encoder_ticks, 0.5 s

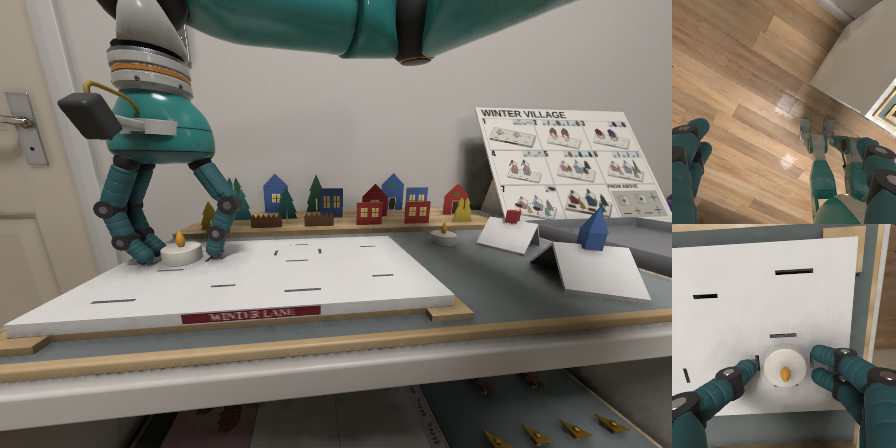R joints 122 51 -82 109 98 -83 21, 460 -47 44, 0 1 -100, 47 88 1, 49, tips 0 -34 145, 12 32 147, -12 33 147. L joints 129 96 -72 115 -64 104 -38, 423 303 211, -1 0 -100, 0 -100 0, 126, tips 0 75 145, 12 -74 147, -12 -74 147. Torso joints 356. Base. Head -34 14. Camera 168 -53 127, 80 -55 -25, -57 -82 0
3431,2633,1112,3283,3160,1105,2291,49,0,-34,145,12,32,147,-12,33,147,3520,3137,1226,3353,1316,3228,1611,126,0,75,145,12,-74,147,-12,-74,147,356,0,0,2048,1656,2210

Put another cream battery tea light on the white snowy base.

3453,2650,1134,3286,3192,1077,2284,52,0,-35,145,12,34,146,-12,34,147,3520,3137,1226,3353,1316,3228,1612,126,0,75,145,12,-74,147,-12,-74,147,356,0,0,2048,1656,2210
